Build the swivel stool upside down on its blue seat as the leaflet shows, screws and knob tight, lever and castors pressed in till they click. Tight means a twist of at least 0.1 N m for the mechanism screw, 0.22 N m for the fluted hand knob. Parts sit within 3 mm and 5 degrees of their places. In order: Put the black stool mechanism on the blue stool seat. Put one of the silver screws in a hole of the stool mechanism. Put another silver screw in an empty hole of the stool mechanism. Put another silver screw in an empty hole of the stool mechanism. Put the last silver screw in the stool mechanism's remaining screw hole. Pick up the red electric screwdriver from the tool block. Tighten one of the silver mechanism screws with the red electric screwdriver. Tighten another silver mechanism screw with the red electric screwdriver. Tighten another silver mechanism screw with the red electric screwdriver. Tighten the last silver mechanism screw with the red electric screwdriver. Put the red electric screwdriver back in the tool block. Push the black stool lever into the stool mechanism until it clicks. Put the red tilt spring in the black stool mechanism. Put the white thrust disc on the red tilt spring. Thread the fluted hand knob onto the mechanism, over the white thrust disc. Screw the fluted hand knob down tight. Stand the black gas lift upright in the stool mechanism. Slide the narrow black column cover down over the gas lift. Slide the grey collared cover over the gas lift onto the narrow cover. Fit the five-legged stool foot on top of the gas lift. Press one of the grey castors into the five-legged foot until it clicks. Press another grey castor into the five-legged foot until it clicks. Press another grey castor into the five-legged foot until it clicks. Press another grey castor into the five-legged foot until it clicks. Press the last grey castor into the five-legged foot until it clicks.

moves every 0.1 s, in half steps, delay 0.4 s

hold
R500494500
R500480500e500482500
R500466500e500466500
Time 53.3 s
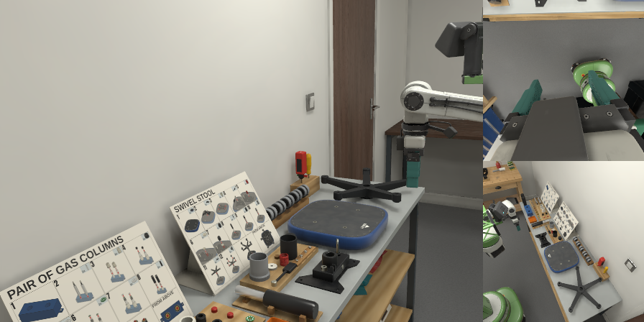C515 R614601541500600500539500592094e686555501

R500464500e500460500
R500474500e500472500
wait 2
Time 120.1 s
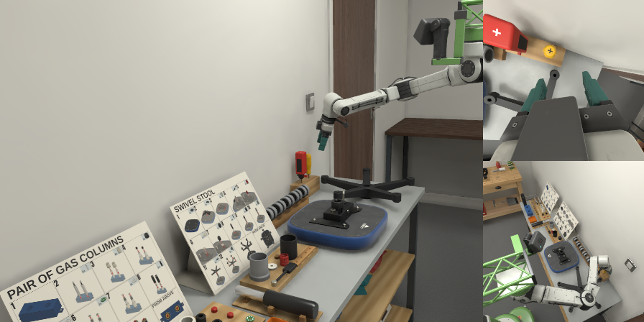C515 R584627772474593526515478596073e684564764

R467482449490522519500e481498487
R472486455492518515500e484500487
R479486463492514512500e485502489
R485488471495510510500e491502492
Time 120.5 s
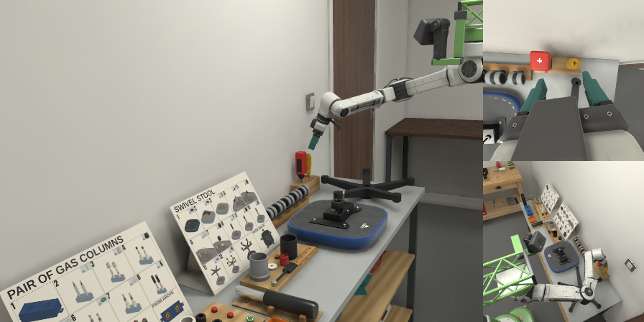C515 R574622759465590527539487591073e678564760

R490492479495508507500e493500495
R494496490
hold
hold
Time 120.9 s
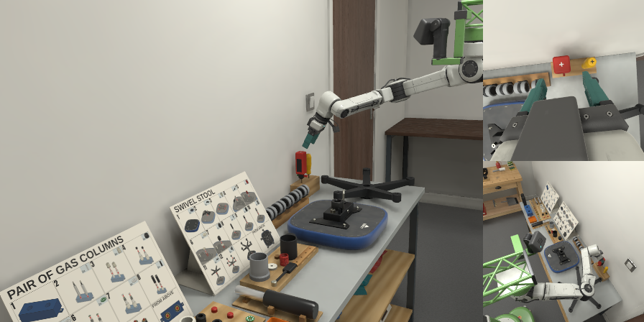C515 R569619750459587527551498586073e675564758

hold
hold
hold
R503498500
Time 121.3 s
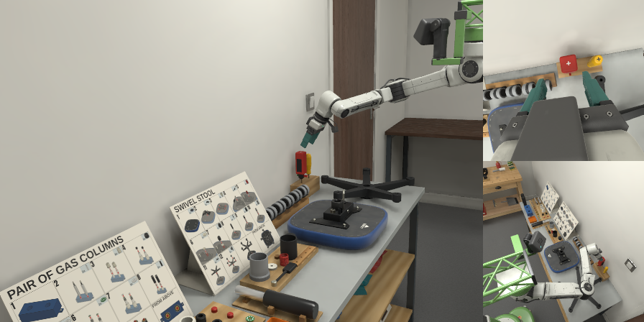C515 R567619748458587526553500585073e674564758

hold
R501500502
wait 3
R494526511
R487554522500502500500
R483570526
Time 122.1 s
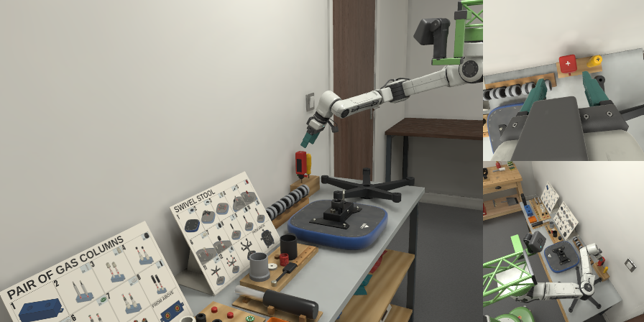C515 R568619748458587526553500585073e674564758

R481564524501502502500e489524478
R483558523e487520479
R484552519e487518479
R483546514
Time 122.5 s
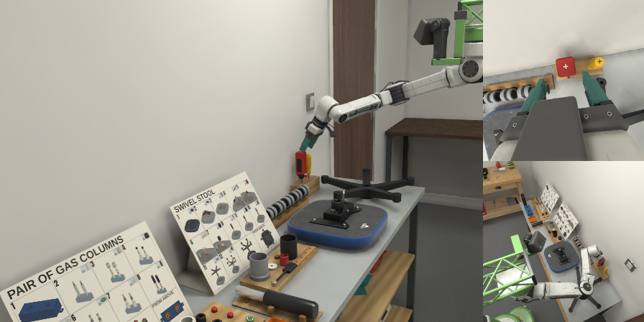C515 R565628752459587527554500584073e673569755

R482536513
R484534512
R485532510
R491520508
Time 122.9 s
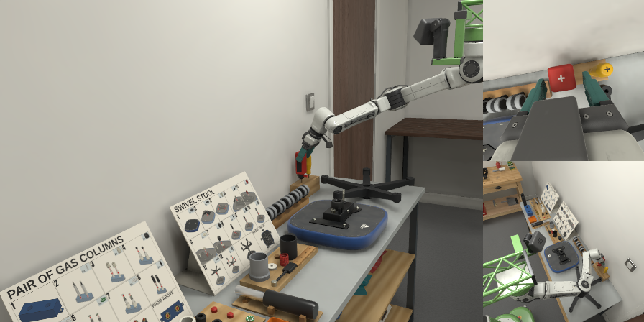C515 R562640756458587528555500584073e670573750

R496506501
hold
R500500500500500500460
R500500500500500500460
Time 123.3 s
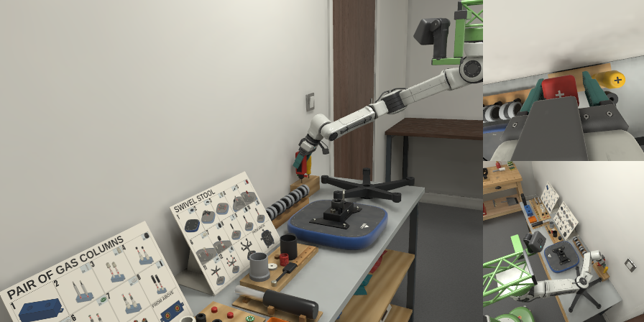C515 R559646758458587527554500584073e666575745

R500498500500500500460
hold
R500498500500500500460
R502500499500500500460
R502500499500500500460
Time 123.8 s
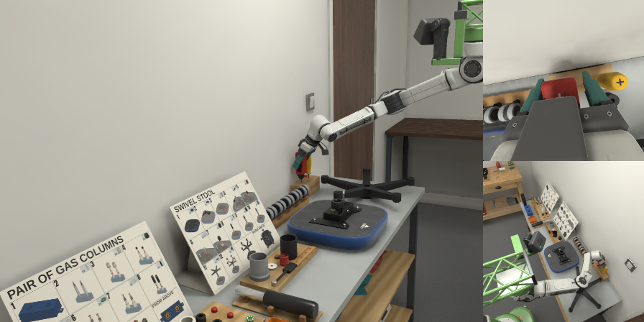C515 R558646758458587528554500584064e666575745

R501500502500500500490
R501500502500500500490
R500500500500500500490
hold
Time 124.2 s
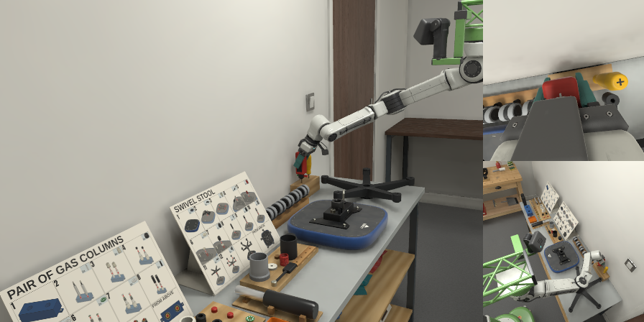C515 R558646758458587528554500584047e666575745

hold
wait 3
R500480500
R500458500
R501442502e504470523
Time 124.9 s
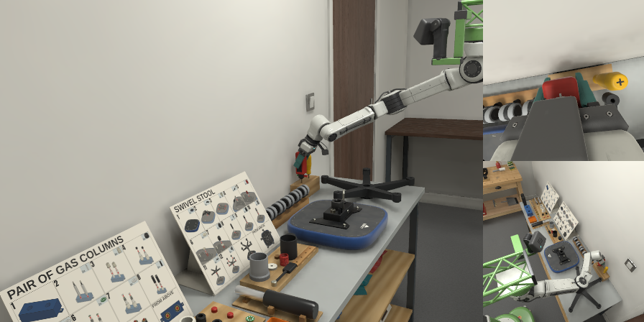C515 R558646758458587527554500584047e666575745

R500442500e503468521
R500446500e502472517
R500446500e502474514
R503448500e503474516
R502450499e500476513
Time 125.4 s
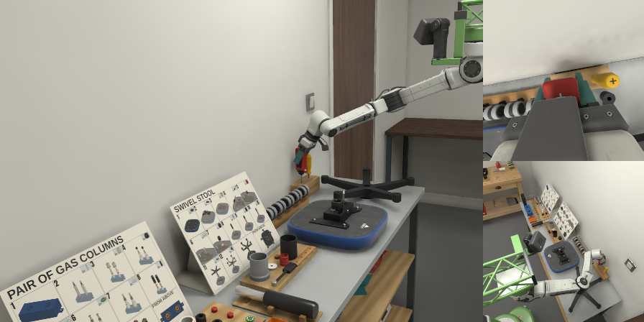C515 R558638758458587527554500584047e667571749

R500468500e501484507
hold
R500498500
hold
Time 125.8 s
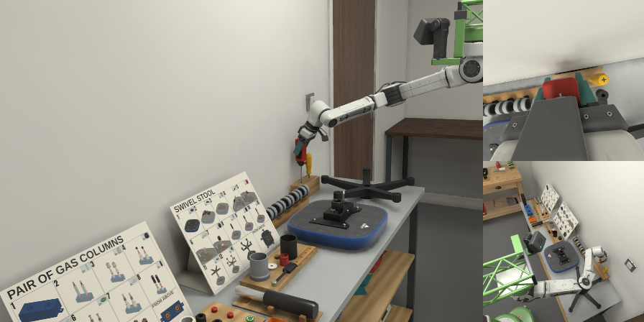C515 R559628758458587527554500584047e668565752

hold
R518468472
R534440444500496500500
R539440429500484500500e529478533
R536462429500472500500
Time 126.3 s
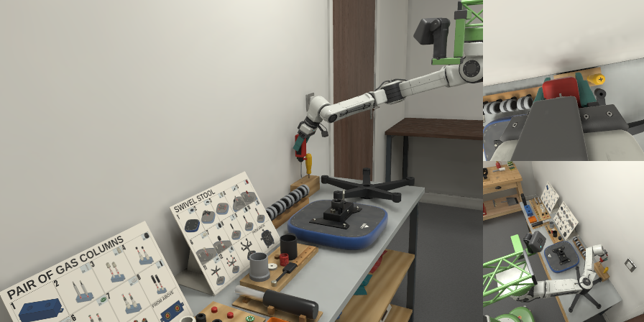C515 R558625758458587527554500584047e668565752

R532480433500464500500
R527492437499462498500
R524500442499462498500
R523500444500462500500e520498514
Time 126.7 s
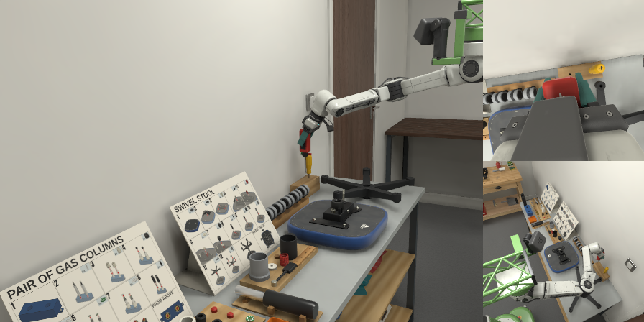C515 R565615745455586523545500589047e673562758

R525500447500462500500e517494514
R524500445500462500500e512492511
R525500447500462500500e511494509
R525498447500462500500e511494509
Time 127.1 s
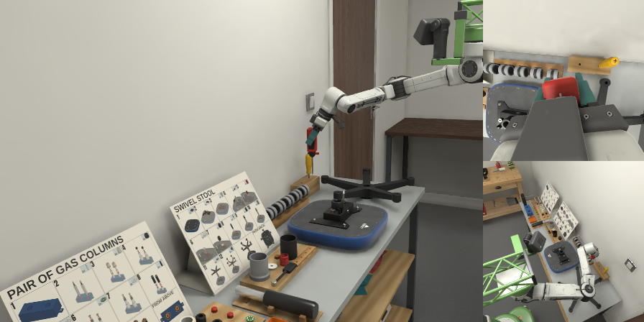C515 R570615734451587512523500597047e678562761

R525500447499462498500e509494508
R524500448497464500500e505492506
R524500448500464500500e504490505
R525500447500462500500e500488503
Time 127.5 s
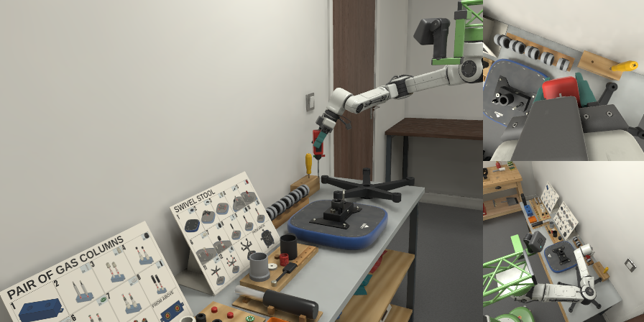C515 R575615723450587498495499600047e681561764

R527500445500462500500e500488503
R527500445500462500500e494490500
R525504444500464500500e493492498
R526508438500464500500e486494493
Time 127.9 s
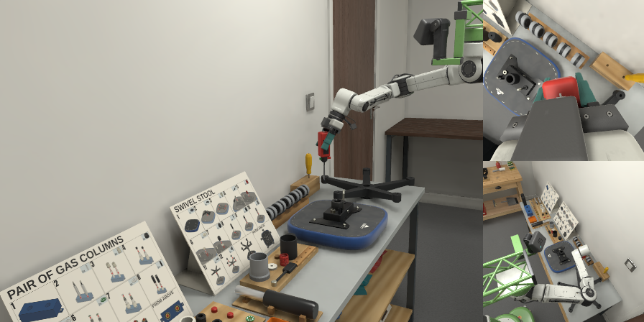C515 R580615712453587485469500595047e681559764

R519518431500468500500e478506484
R513528423500476500500e469518474
R503540421499486498500e466528466
R497542429e466534463
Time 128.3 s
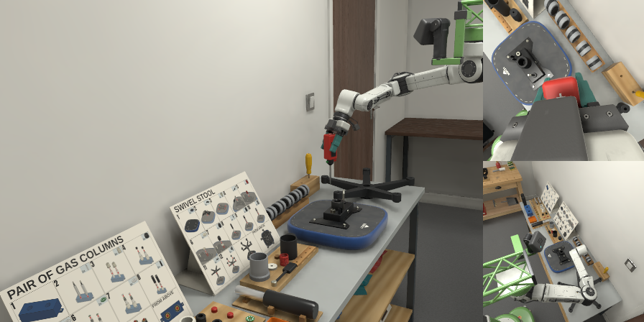C515 R586617698459587471441500581047e680557764

R497528457e479524476
R500508484e493508492
Re501498502
hold
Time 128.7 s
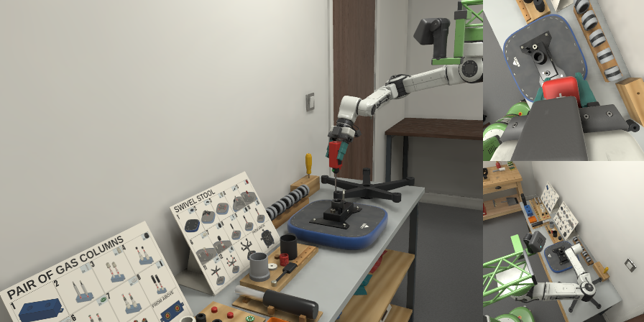C515 R587625682464587466432500573047e673563757

hold
R499510498
R496520495
R498520494
R500510497
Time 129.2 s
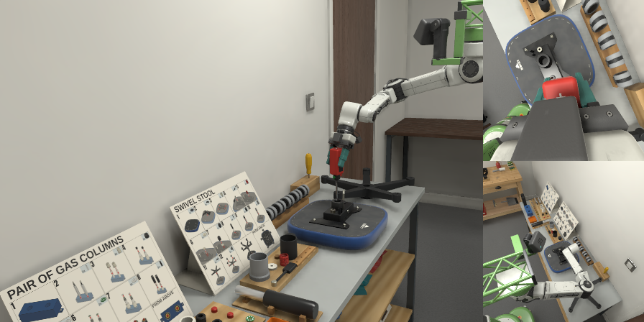C515 R586626680464587466432500573047e672564756

R502506499
R500506500
hold
hold
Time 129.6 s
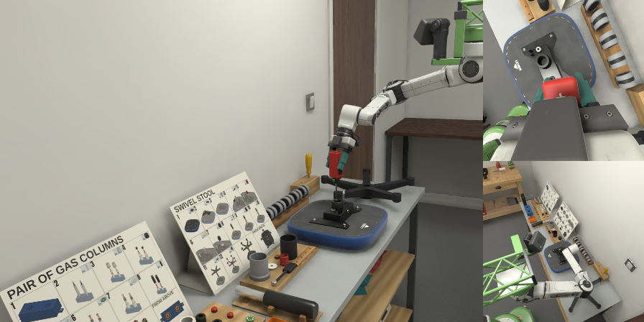C515 R586630679464587466432501573047e672567755

R500506500501500502500
hold
R501500502
R501494502
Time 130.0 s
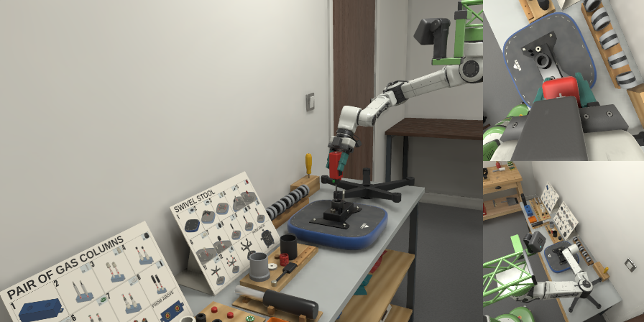C515 R586630679464587466432501573047e672567755

R498490501
hold
R498500501
R500502500
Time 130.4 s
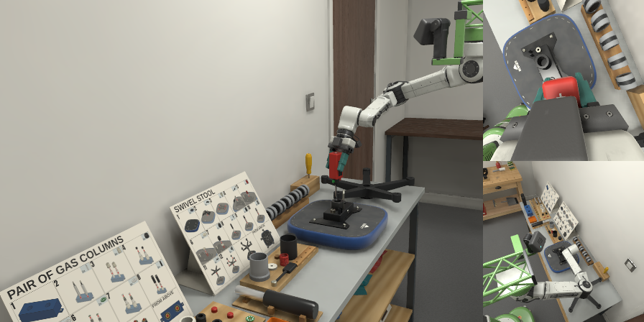C515 R586631679463587466432500573047e672567755

R500506500
R500506500
hold
hold
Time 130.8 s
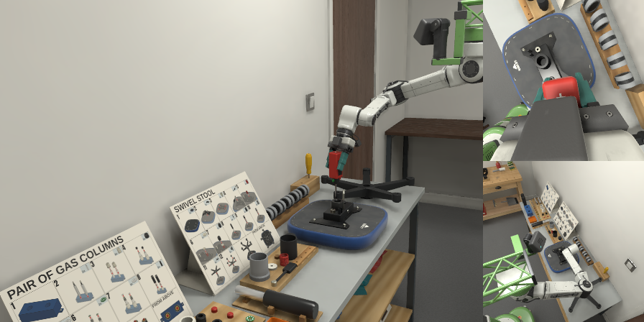C515 R585630679463587466432500573047e671567755

R501504502
R501506502
R500508500
R500512500
hold
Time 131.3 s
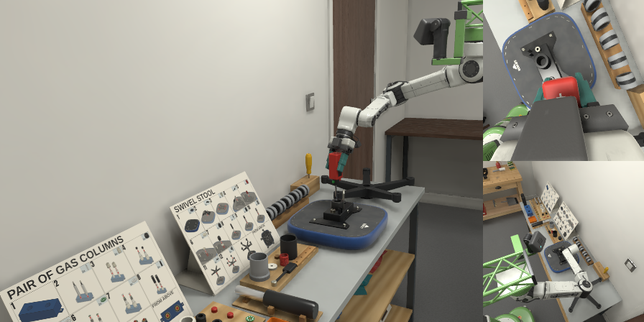C515 R585631679464587466432500573047e672567754

hold
hold
hold
hold
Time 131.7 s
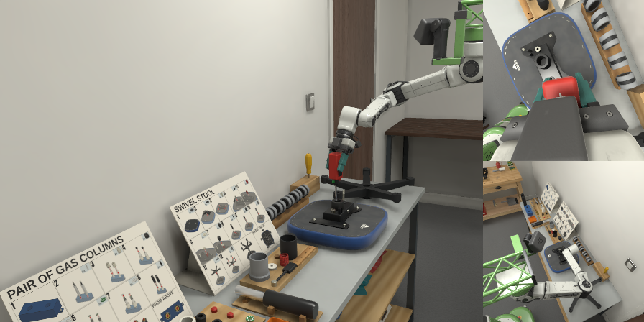C515 R585631679464587466432500573047e672567754

R500512500
hold
hold
hold
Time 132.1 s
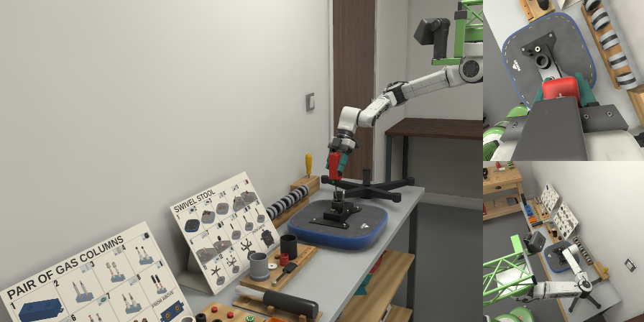C515 R586631679463587466432500573047e672568754

hold
hold
R501512502
hold
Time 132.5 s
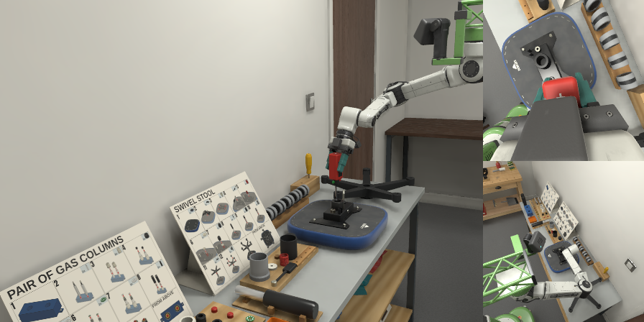C515 R585631679463587466432500573047e672568754

hold
hold
hold
R500512500
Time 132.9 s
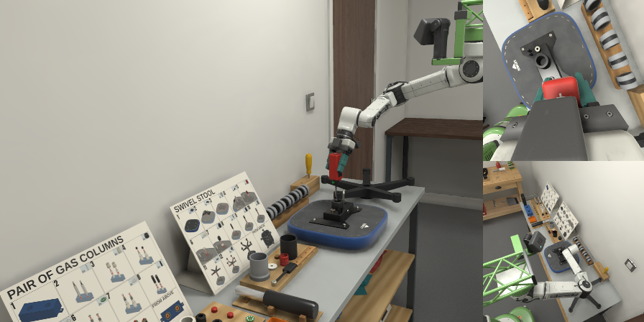C515 R586631679463587466432500573047e672568754

hold
hold
hold
hold
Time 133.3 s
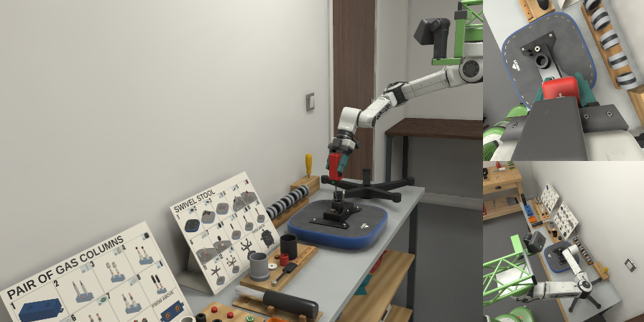C515 R586632679463586466432500573047e672568754

hold
hold
hold
R500510500
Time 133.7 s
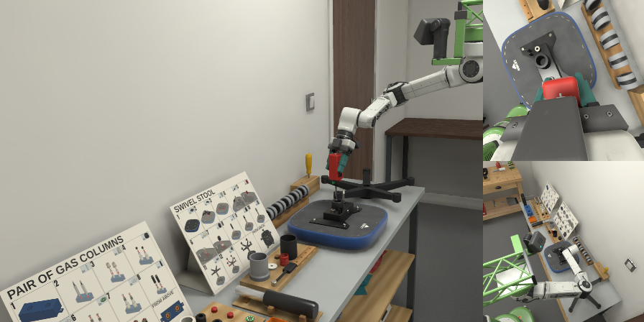C515 R586632679463587466432500573047e672568754

hold
R500510500
hold
hold
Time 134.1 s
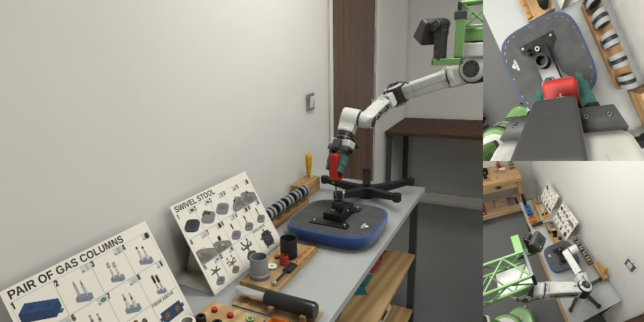C515 R586632679463587466432500573047e672568754

hold
R500510500
hold
hold
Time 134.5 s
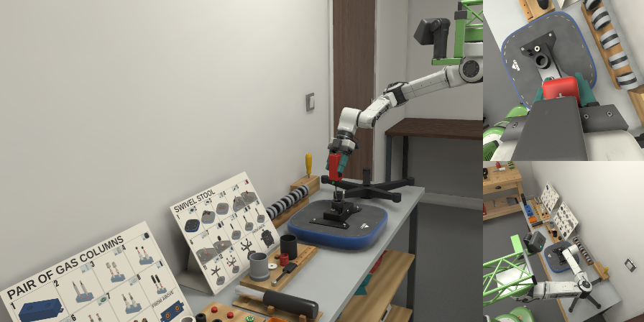C515 R586632679464587466432500573047e672568754

hold
hold
hold
hold
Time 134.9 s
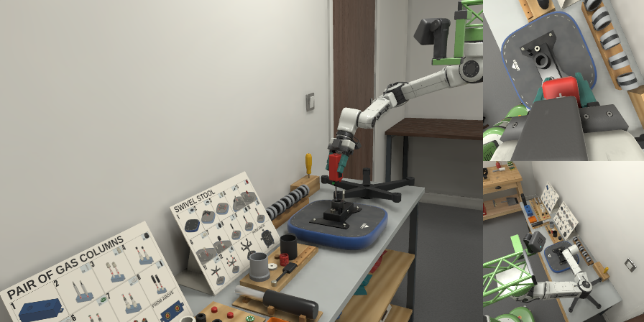C515 R585632679464587466432500573047e672568754

hold
hold
hold
hold
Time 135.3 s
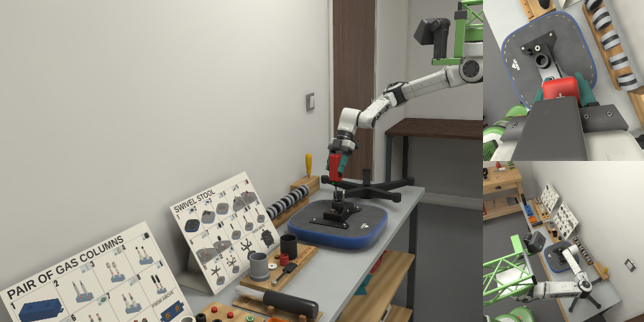C515 R586632679464587465431500572047e672568754

R501506502500504500500
R501504502500502500500
R500500500500500500500
R502496499e496490501
Re496490501
hold
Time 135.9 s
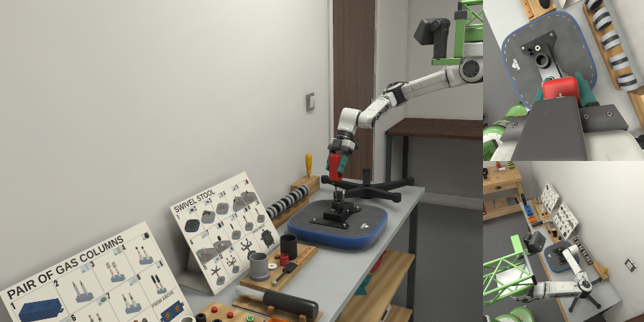C515 R586632679464586465431500572047e672568754

R500490500
R500484500
R500472500500500500500
R504460499
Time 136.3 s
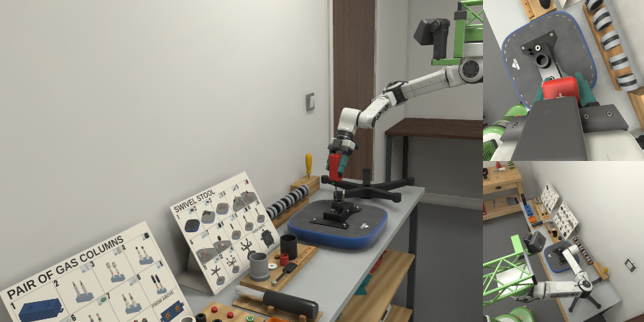C515 R586632679464586465430500572047e671567755

R526460496
R545470488499502498500
R564482476500504500500
R572498464500504500500e523520509
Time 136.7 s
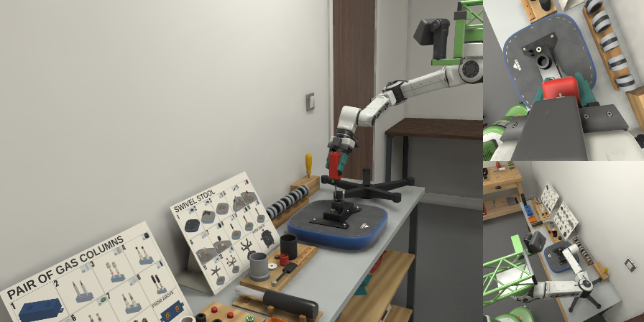C515 R586628679464586465430500572047e671565755

R569508451
R556512449
R532508464
R512502487
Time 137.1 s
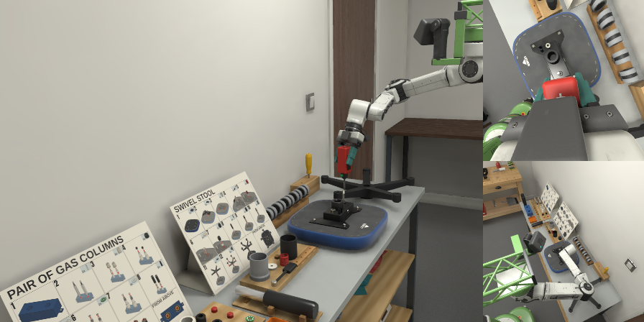C515 R598624674463586466432500573047e676566758

R502498499
hold
hold
hold
